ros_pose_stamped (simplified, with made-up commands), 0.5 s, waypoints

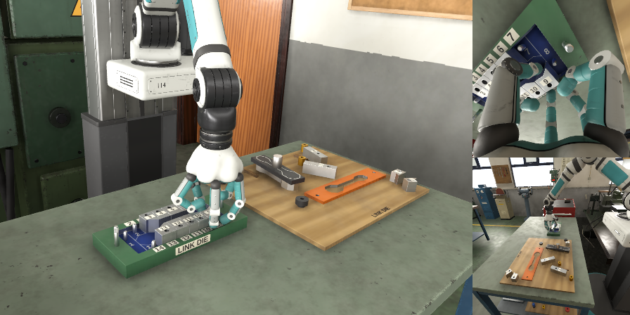R 588 -204 43, -1 2 -100, 100 -3 -1, 36, tips 0 -37 147, 26 -8 108, 12 17 147, -12 17 147, -25 -9 108. Base. Camera 1150 -684 457, -68 64 -36, 67 74 6
pose: {position: {x: 0.5878, y: -0.2037, z: 0.0429}, orientation: {x: -0.718, y: -0.696, z: -0.005, w: 0.012}}
gripper: {position: 0.0365}
thumb: {thumb_x: 0.0000, thumb_y: -0.0372, thumb_z: 0.1465}
index: {index_x: 0.0256, index_y: -0.0083, index_z: 0.1081}
middle: {middle_x: 0.0123, middle_y: 0.0167, middle_z: 0.1466}
ring: {ring_x: -0.0123, ring_y: 0.0166, ring_z: 0.1469}
little: {little_x: -0.0255, little_y: -0.0086, little_z: 0.1081}
base: {forward: 0.0000, left: 0.0000, turn_left: 0.000}

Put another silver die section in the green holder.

pose: {position: {x: 0.5909, y: -0.1849, z: 0.0814}, orientation: {x: -0.703, y: -0.711, z: -0.005, w: 0.010}}
gripper: {position: 0.0366}
thumb: {thumb_x: 0.0000, thumb_y: -0.0378, thumb_z: 0.1470}
index: {index_x: 0.0256, index_y: -0.0082, index_z: 0.1085}
middle: {middle_x: 0.0122, middle_y: 0.0167, middle_z: 0.1466}
ring: {ring_x: -0.0120, ring_y: 0.0171, ring_z: 0.1470}
little: {little_x: -0.0255, little_y: -0.0085, little_z: 0.1084}
base: {forward: -0.0002, left: 0.0001, turn_left: 0.000}
